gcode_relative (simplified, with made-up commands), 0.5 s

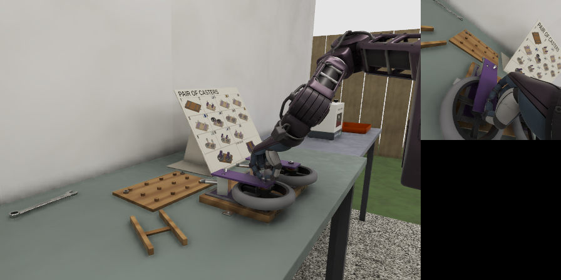R 417 -59 77, 0 1 -100, 100 -9 0, 3, tips 14 27 90, 15 48 92, 6 37 53, -9 35 47, -18 35 42. Base. Camera 18 457 307, 73 -65 -21, -66 -75 1

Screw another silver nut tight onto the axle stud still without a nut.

G91 G1 X0.6 Y-1.0 Z0.8 A-0.4 B-0.1 C-2.2 S0.0
M100 (thumb) -0.5 -0.9 0.5
